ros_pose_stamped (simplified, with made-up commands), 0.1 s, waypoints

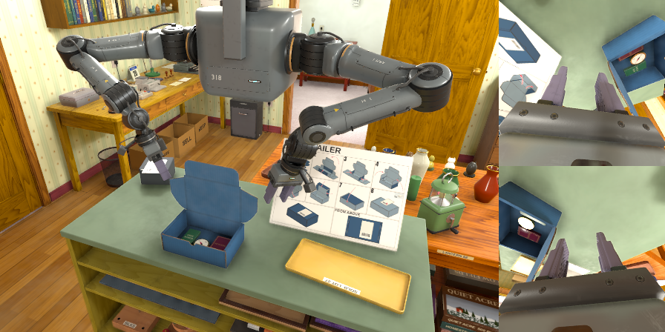R 261 -199 167, -8 34 -94, -72 -67 -18, 46. L 263 198 166, -8 -34 -94, 71 -68 18, 46. Base. Camera 1139 438 763, -82 -31 -47, -35 94 1
right_pose: {position: {x: 0.2611, y: -0.1987, z: 0.1670}, orientation: {x: -0.907, y: 0.380, z: 0.107, w: 0.145}}
right_gripper: {position: 0.0463}
left_pose: {position: {x: 0.2626, y: 0.1978, z: 0.1662}, orientation: {x: 0.911, y: 0.373, z: -0.104, w: 0.144}}
left_gripper: {position: 0.0463}
base: {forward: 0.0000, left: 0.0000, turn_left: 0.000}

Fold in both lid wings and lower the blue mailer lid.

right_pose: {position: {x: 0.2669, y: -0.1857, z: 0.1670}, orientation: {x: -0.907, y: 0.380, z: 0.107, w: 0.145}}
left_pose: {position: {x: 0.2680, y: 0.1840, z: 0.1661}, orientation: {x: 0.909, y: 0.379, z: -0.105, w: 0.140}}
base: {forward: 0.0000, left: -0.0001, turn_left: 0.000}
